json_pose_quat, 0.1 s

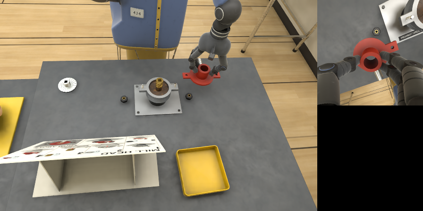R 496 243 135, 0 0 -100, -37 -93 0, 42, tips 0 -33 176, 15 32 178, -15 32 178. Base. Camera 1050 8 763, -51 6 -86, 0 100 7
{"arm": {"position": [0.496, 0.243, 0.135], "rotation": [0.001, -0.982, 0.189, 0.000], "gripper": 0.042, "thumb": [0.000, -0.033, 0.176], "index": [0.015, 0.032, 0.178], "middle": [-0.015, 0.032, 0.178]}, "base": [0.000, 0.000, 0.000]}

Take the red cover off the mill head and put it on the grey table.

{"arm": {"position": [0.483, 0.274, 0.098], "rotation": [0.005, -0.982, 0.189, 0.001], "gripper": 0.027, "thumb": [0.000, -0.008, 0.168], "index": [0.015, 0.012, 0.172], "middle": [-0.015, 0.014, 0.173]}}
